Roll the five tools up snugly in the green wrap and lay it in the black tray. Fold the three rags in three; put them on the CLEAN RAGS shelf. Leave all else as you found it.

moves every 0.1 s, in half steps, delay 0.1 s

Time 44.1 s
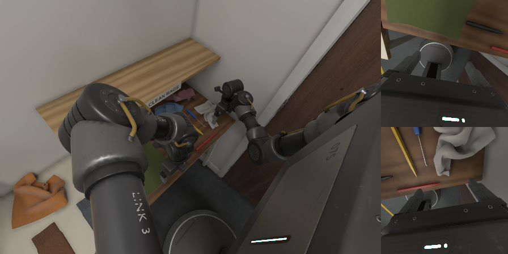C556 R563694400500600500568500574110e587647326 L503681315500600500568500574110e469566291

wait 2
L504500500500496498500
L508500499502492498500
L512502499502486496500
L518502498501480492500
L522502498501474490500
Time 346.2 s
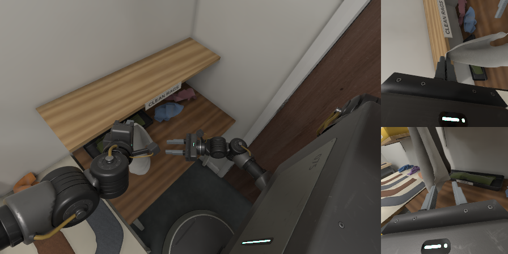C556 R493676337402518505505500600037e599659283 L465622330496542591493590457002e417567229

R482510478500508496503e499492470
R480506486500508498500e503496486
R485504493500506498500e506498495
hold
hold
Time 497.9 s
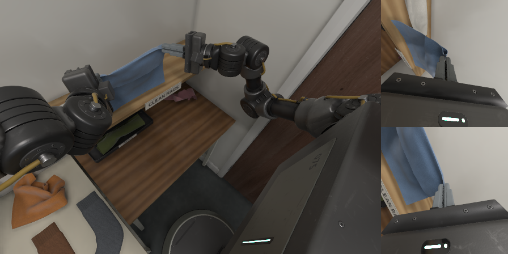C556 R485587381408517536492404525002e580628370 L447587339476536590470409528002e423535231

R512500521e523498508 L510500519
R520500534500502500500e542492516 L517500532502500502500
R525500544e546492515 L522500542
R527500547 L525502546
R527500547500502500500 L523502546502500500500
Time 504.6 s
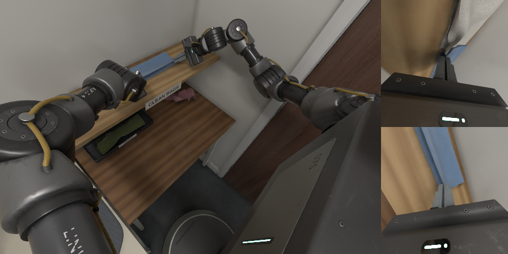C556 R495632428430568523456434560002e590612383 L455632386482564574439433542002e448565278

hold
hold
R500500500500500500510 L500498498500500500510
R500498500500500500507 L500498498500500500507
R500496500 L500496498
R500494498500500500508 L500494500500500500506
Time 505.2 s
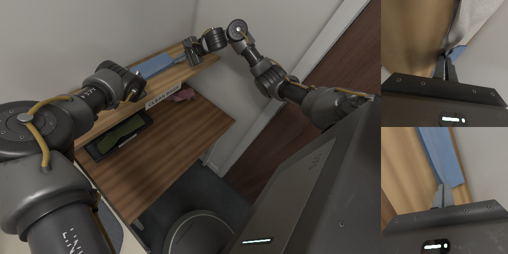C556 R495632428430568523456434560007e590612383 L455632385481564574439433542009e448565278

R500494498 L500494500
R500492500500500500509 L502494500500500500513
R500490500 L502492500
R502486498502500500512e509488507 L502486498500500500504
R507476493502500502500e521482512 L503476492
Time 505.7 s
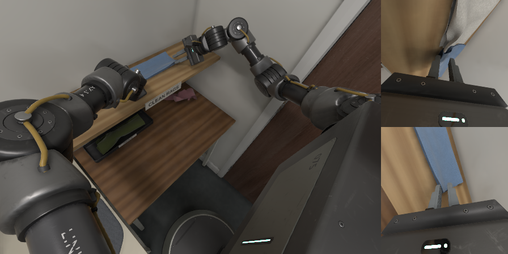C556 R495631428430568523456434560021e590611384 L455631385481564574439433542021e448564278

R513466489500500504503e531478513 L506468483
R516464478499500508500e539480512 L509464473502502500500
R517468470497502508500e543486508 L512468465504504498504
R515476468495502509500e535492504 L510474463
R511480473495500507503e526500499 L509478469502502498500
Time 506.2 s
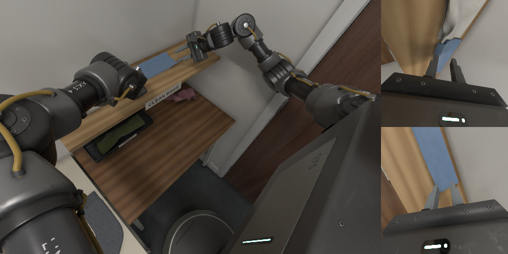C556 R499623424427564524460432561027e600606387 L457623379483563575439433542029e442558272

R508486483497500506500 L508486479
R507490489496500504500 L505492487
L503496494
hold
hold
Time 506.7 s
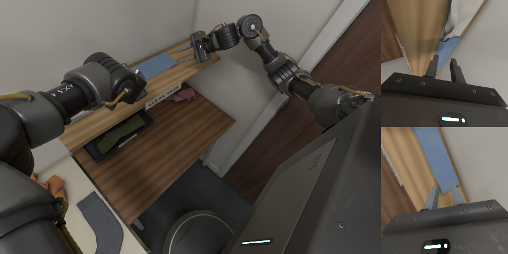C556 R500620420425562522462432563030e602606386 L458620375484563576439433542029e441556270

hold
hold
hold
L502500502
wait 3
R493498489500500502500 L491498487502498496500
R479496474500502504500 L477496470503496492500
R463498456501502508500 L456496448505494485500
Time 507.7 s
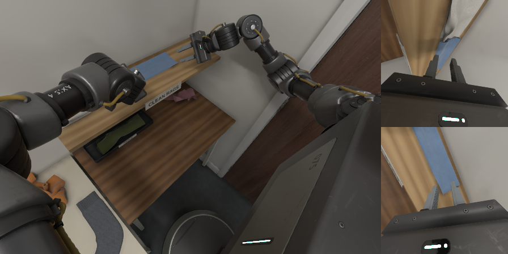C556 R499620419424561522463432563030e602607386 L457620374484563576437434541029e440556269

R452496443501504510500 L443496434504492481500
R445494431501504512500 L436496422506490479500
R442494424499504512500 L437496420506488477500
R444496423495502515500 L444496421507488473500
R446496423490500517500 L448496423507488471500
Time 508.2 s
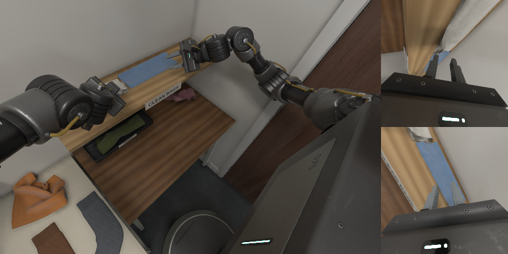C556 R486619403420554524471429564030e595614382 L443619356488562578424444533029e426558250

R450498425486500518500 L450496421509488469500
R452498427484500518500 L450496421509486467500e467518395
R456500428484500518500 L454498420508486465500e475514396
R463500429482498518500 L462498423508486465500
R476504438482500516500 L477500434508486463500
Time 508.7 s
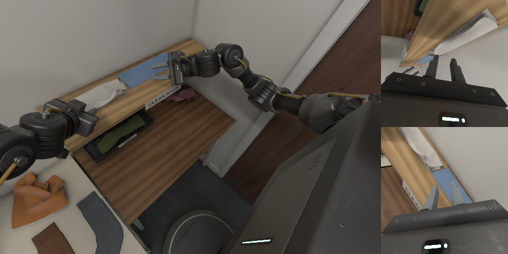C556 R473619383412543517483435574030e586626373 L430618335497558582406470518029e415564219

R487504447484500516500 L490502447506486463500
R495510456483500514500 L500504458506486465500
R502510462485500512500 L506506461504486465500
R506512465485502510500 L512508465504484465500
R510514461483502510500 L513508467504484465500
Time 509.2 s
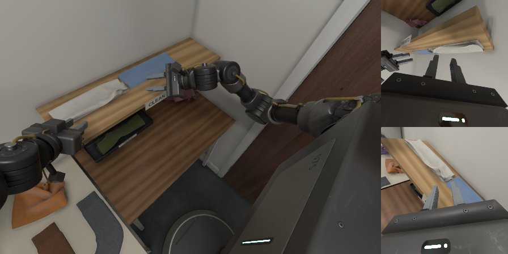C556 R472621373408536513489444582030e587633366 L429619324503554584400497506029e414568206

R515520450477502514500 L511508473505488471500
R522524443474502517500 L510504481504492478500
R523524449475504515500 L514504480504490476500
R518520464481504510500 L518508476503486470500
R511518473485502508500 L517512474504486465500
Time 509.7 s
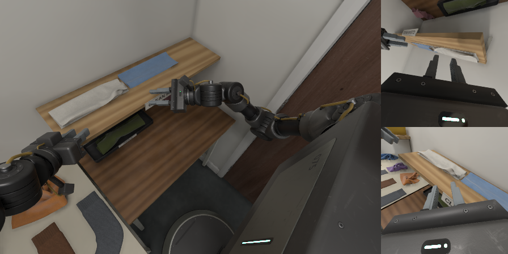C556 R476626360404527509498461592030e595646351 L433621317507550587403524494029e415574196

R510518477486502505500e515526454 L518514476504486463500
R510520481488504503500e515524454 L516516478504484463500
R512522485488506503500e516520458 L518518480504484463500
R513524489488508501500 L518518484504486463500
R511524493490508501500 L521518486502486464500
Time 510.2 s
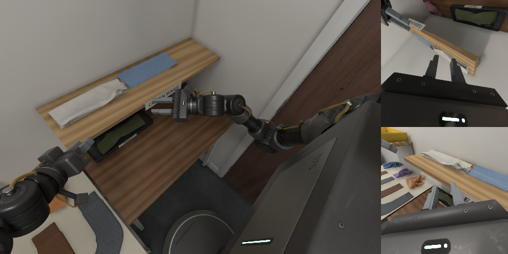C556 R479631355404525509502471596030e598650342 L437625312510544589416551484029e416579191

R510526495490508499500 L519520488502486464500
R510528497490508497500 L517524490502484466500
R510534501489510495500 L515522492503486468500
R513542505489512493500 L514518495501488472500
R517554508485516489500 L510514495502492478500
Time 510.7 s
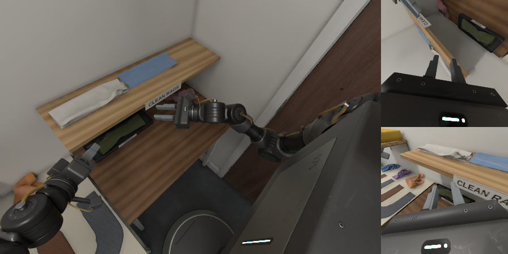C556 R482640355405528515510480598030e602654333 L441630309511539591439575475029e419586187

R521564510483520488500 L510512497500494484500
R517556508487518489500 L510516497502492480500e504514500
R513540507491514491500 L514522497501488472500e504516500
R511532507491510493500 L516526496502486464500
R511530509491510495500 L518526498502486464500
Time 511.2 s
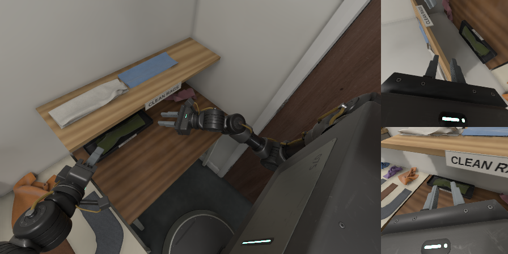C556 R485651357410538523521489597030e603657325 L444634308512537592456585472029e419589186

R513530511493512495500 L516526498502486464500
R513528511493512493500 L516528498500486464500
R515528511493512493500 L516528496500486464500
R513528513493512495500 L514528499500486464500
R516528514493512495500 L514528499500486464500
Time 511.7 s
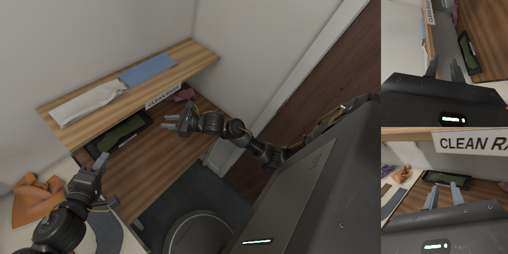C556 R489659360415544530531495595030e604658319 L448642308511532594493595469029e422598186

R518528516493514493500 L514528501500486464500
R520532520493516491500 L514526501500486464500
R525538524493518491500 L512526501500486464500
R527542529491522491500 L512528501500486464500
R529544531491524489500 L512528501500488464500
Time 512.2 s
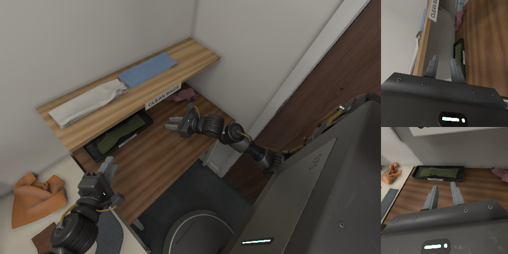C556 R494667364423551537542498591030e604659314 L451648308510529595524592470029e425604186

R527542529491522489500 L512526501500488466500
R525536524493518491500 L510522501501490472500
R520528518495514494500 L508516501500492480500
R513518513498510496500 L506510501501496486500
R507508507498506498500
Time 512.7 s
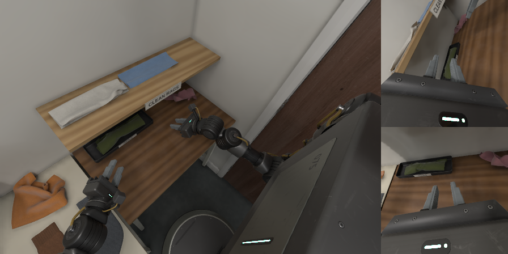C556 R499676370433559545556500583030e603660310 L454654308508526596548583473029e428611186

R502502502
hold
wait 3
L500500498
hold
hold
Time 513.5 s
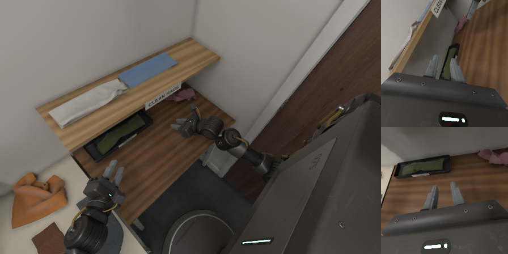C556 R500676371434560546557500582030e603660309 L454654308508526596550583473029e429611186

L500498500
hold
hold
R510508515500504498500 L500504500500498496500
R523516532498510498500 L502506500499496490500e500502504
R540526552498518498500 L504510502500494484500
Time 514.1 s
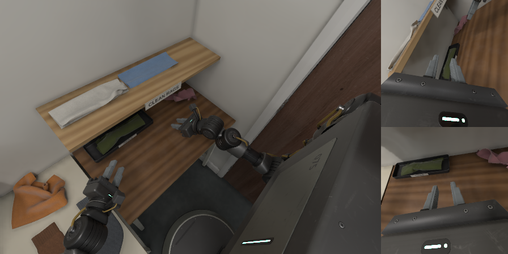C556 R501677373436561547558500581030e603660309 L454654308508526596551582474029e429612186

R549532567498524496500 L504512502500494480500
R556536575498526496500 L506516501500494478500
R554536575498526496500 L504514502500492476500
R554536571498524496500 L504516502500492476500
R549532567498522498500 L504518502499492474500
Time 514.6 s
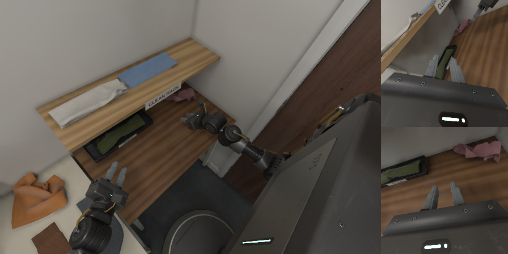C556 R515687391449564558575500566030e604659313 L455658308507525597569569477029e431615187

R542526556498518498500 L504518502501490472500
R531520545498516498500 L506520501501490468500
R526518540498514498500 L508520501500490466500
R524518540498512498500 L506522501500490466500
R525518544498512498500 L506522501500490466500
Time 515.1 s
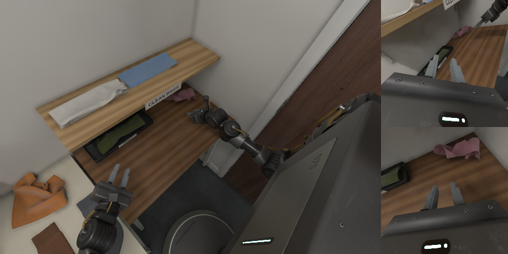C556 R523692403457565563583500556030e604659315 L456663309506523597585550483029e433619187

R525518550496512498500 L506520501500490466500
R528520561496514498500 L504516502499492474500e509512505
R531524569496516496500 L504510502500494482500e505506506
R532524577496518496500 L502504502
R535526583496518496500 L502504500500498496500
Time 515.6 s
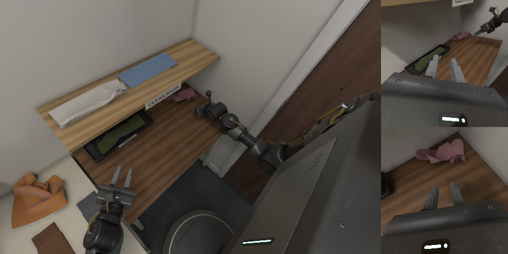C556 R530697417466568565589500546030e601657322 L457666309504522598595529489029e436623188

R532526581496518496500 L500504500499498494500
R532526577496518498500 L502506500501496488503
R525526568496516498500 L504512502500494480500
R520526560496512498500 L506516501501492472505
R511526549498508498500 L506516501501490470500
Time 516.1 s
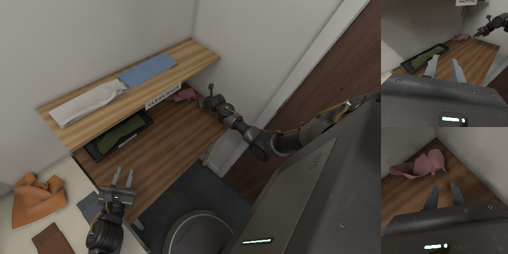C556 R537704436477571567595500532030e593653335 L458669309503522598598519493037e437625188

R504526540 L506514501501492474503
R499524528 L506510501500494482500
R496518519 L504506502501496488500
R497510508
hold
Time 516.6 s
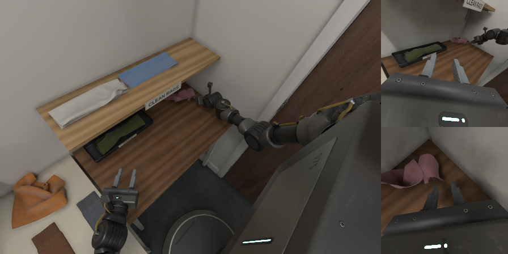C556 R538710445479572567595500530030e587649344 L459671310501521598600501498040e441629189

L500500498
L500500498500500498500
hold
L500500500500500500500
R498502502
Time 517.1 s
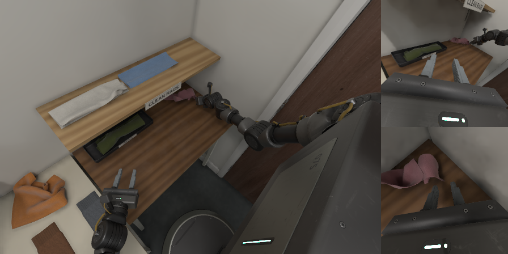C556 R538710445479572567595500530030e587649344 L459671310501521598600500499040e441628188

R497504506
R495510511
R493514515
R494518517
R492518521
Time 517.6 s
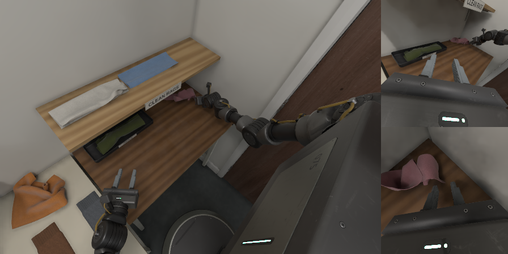C556 R537713447479571567595500530030e585647346 L459671310501521598600500499040e441628188

R494518519
R493514515
R495510511498500500497
R497506508
R499504506
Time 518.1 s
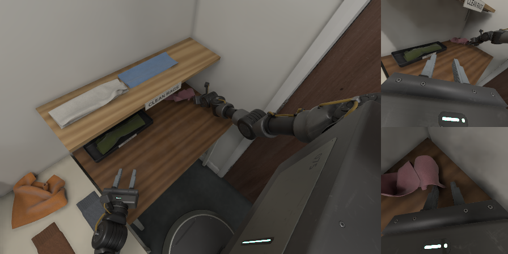C556 R535716451479572566595500530029e579642353 L459671310501521598600500499040e441628188

hold
hold
hold
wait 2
R500500500500500500473
hold
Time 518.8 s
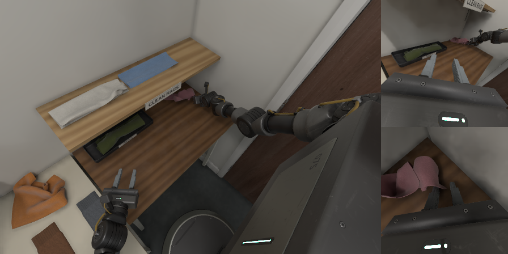C556 R535717452479572566595500530026e578641354 L459671310501521598600500498040e441628188

hold
hold
hold
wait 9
R502488484502496500500
R505476467502492500500
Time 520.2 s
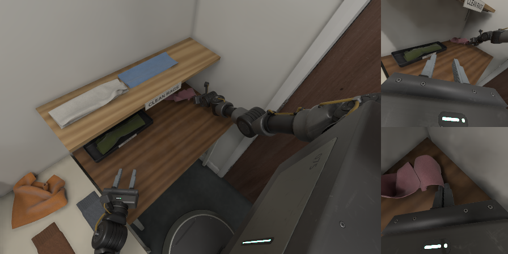C556 R535717452479572566595500530002e579642353 L459672310501521598600500498040e441628188

R510460445502484502500
R511446431504480502500
R512440422506476503500
R508436423506472503500
R500436426509468505500
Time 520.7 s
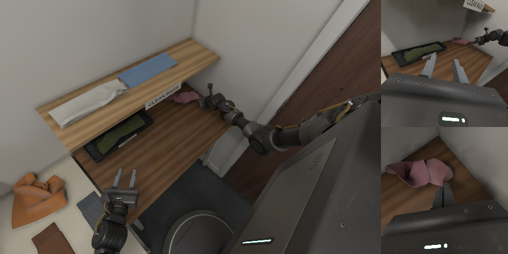C556 R537706438470570565591500542002e595652339 L459671310501521598600500498040e441628188

R495436430511468507500
R489438435511466509500
R488438441511466509500
R484438443513464511500
R484438443513464511500
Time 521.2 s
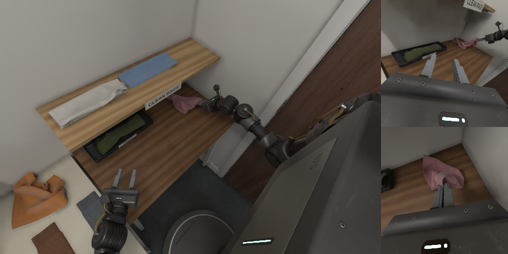C556 R535689419447561559574499567002e613655327 L459671310501521598600500498040e441628188

R484438441513464511500
R486438441513466511500
R484438441513466511500
R482440444513466511500
R481442448515466511500
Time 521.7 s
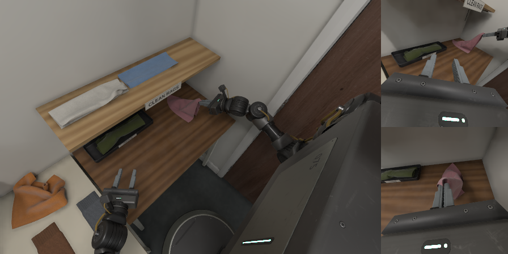C556 R531673405427550547552495585002e624652326 L459671310501521598600500498040e441628188

R479444452519468510500
R477448454521470510500
R476450458523472510500
R472450461523472512500
R472452465525472511500
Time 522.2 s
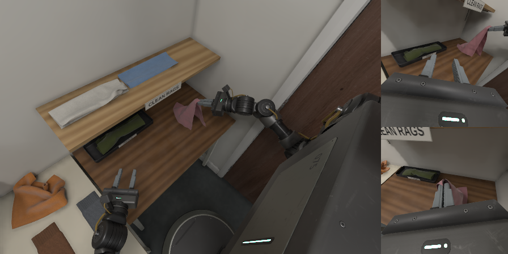C556 R526661394414538535531484594002e629651327 L459671310501521598600500498040e441628188

R472454467525474511500
R472454467525474511500
R472452465525474511500
R472452465525474511500
R472454465525476511500
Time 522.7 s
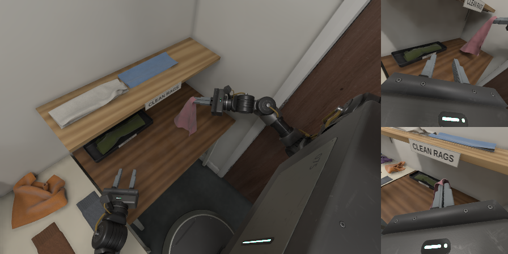C556 R519649385405523521512466593002e630649331 L459671310501521598600500498040e441628188

R472456465525476511500
R472454465525476509500
R472454465525474509500
R474456466525476509500
R474460466525476511500e477496527
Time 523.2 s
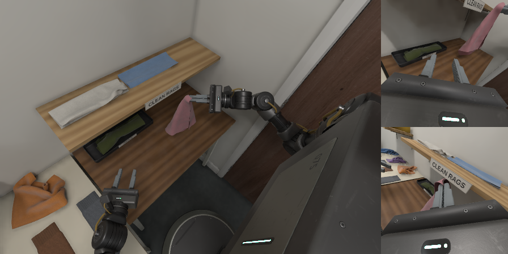C556 R511637376401511501495444583002e627647339 L459671310501521598600500499040e441628188

R472462467529478511500
R472468467529480509500
R473470469531482509500 L500500500
R473474469531484509500
R473478471533486509500
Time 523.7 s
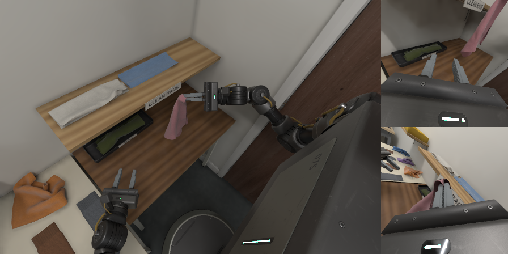C556 R505629368401505487488426567002e622646344 L459671310501521598600500499040e441629188

R475478470533486507500
R475478470533486507500
R475480470533486509500
R473480471533486509500
R473480473533486509500
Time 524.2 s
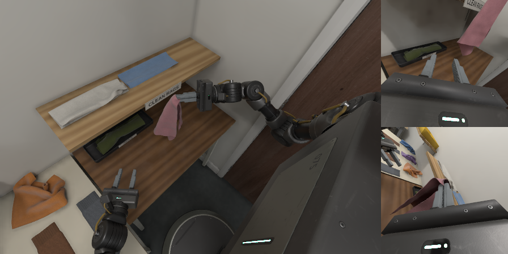C556 R498623360403503475487409538002e614644351 L459672310501521598600500499040e441629189

R477482474531488507500
R482486478525490505500
R486488483519494504500
R491492489512494503500
R495496494
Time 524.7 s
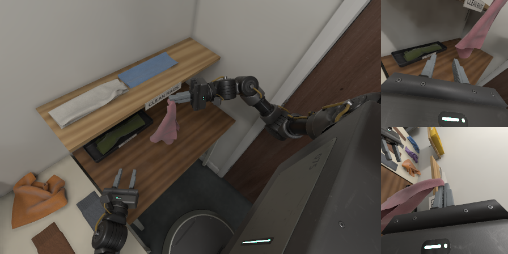C556 R493620355405505468489402517002e610642354 L459672310501521598600500499040e441629189

hold
R500500500502500500500
hold
hold
hold
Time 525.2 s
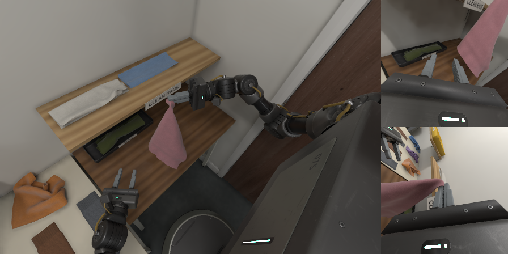C556 R492619354406506467489402514002e609642355 L459672310501521598600500498040e441629189

hold
hold
hold
hold
hold
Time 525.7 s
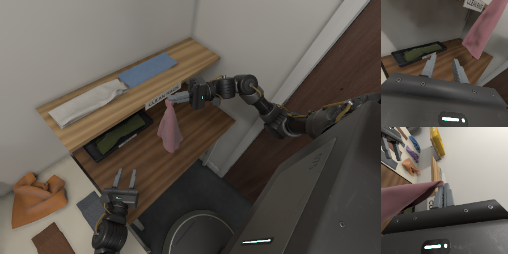C556 R492619354406506467489402514002e609642356 L459672310501521598600500498040e441629189

hold
hold
hold
hold
hold
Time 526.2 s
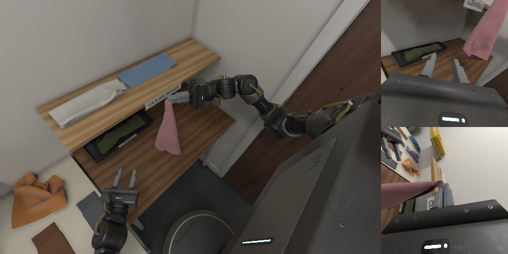C556 R492619354406506467489402514002e609642355 L459672310501521598600500498040e441629189

hold
hold
hold
hold
hold
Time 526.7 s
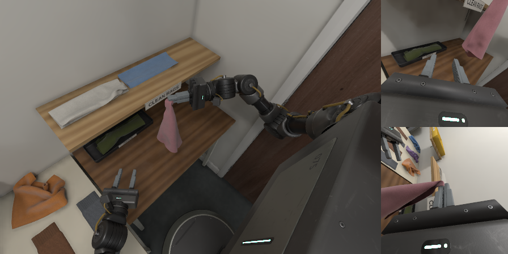C556 R492619354406506467489402514002e609642355 L459672310501521598600500498040e441629189

hold
hold
hold
hold
hold
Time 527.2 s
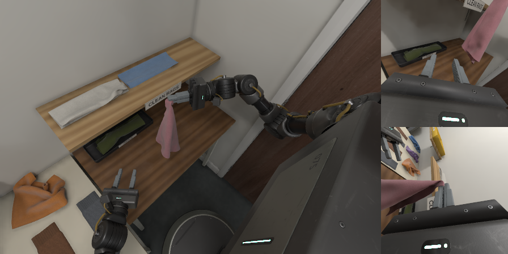C556 R492619354406506467489402514002e609642355 L459672310501521598600500498040e441629189

hold
hold
hold
hold
hold
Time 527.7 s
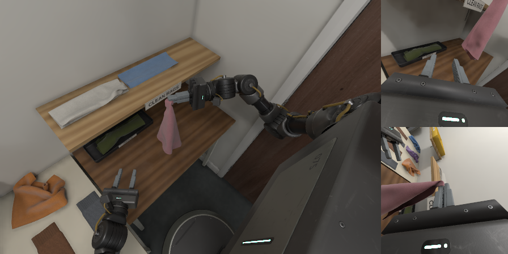C556 R492619354406506467489402514002e609642355 L459672310501521598600500498040e441629189

hold
hold
hold
hold
hold
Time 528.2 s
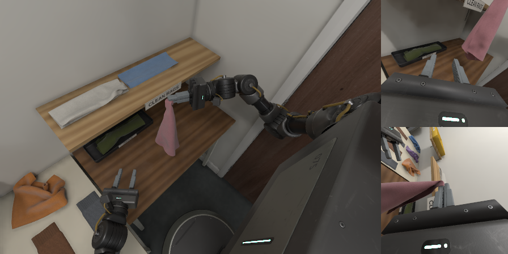C556 R492619354406506467489402514002e609642355 L459672310501521598600500498040e441629189

hold
hold
hold
hold
hold
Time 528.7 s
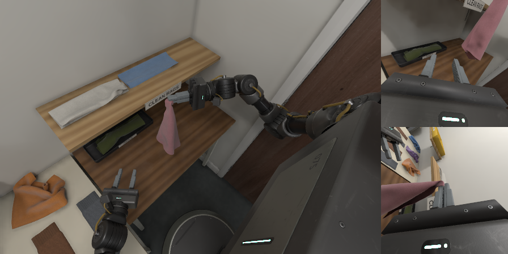C556 R492619354406506467489402514002e609642355 L459672310501521598600500498040e441629189

hold
hold
hold
hold
hold
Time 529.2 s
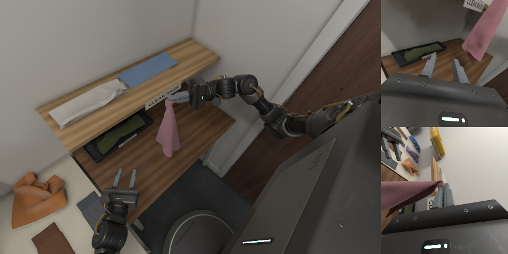C556 R492619354406506467489402514002e609642355 L459672310501521598600500498040e441629189

hold
hold
hold
hold
hold
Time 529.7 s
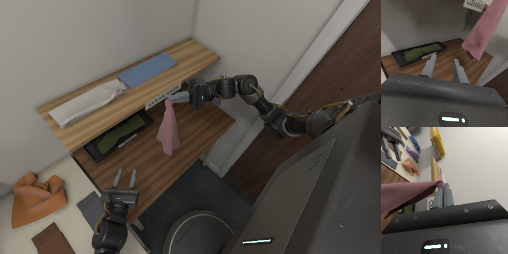C556 R492619354406506467489402514002e609642355 L459672310501521598600500498040e441629189

hold
hold
hold
hold
hold
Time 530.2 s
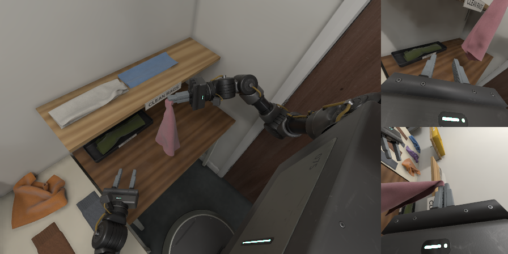C556 R492619354406506467489402514002e609642355 L459672310501521598600500498040e441629189

hold
hold
hold
hold
hold
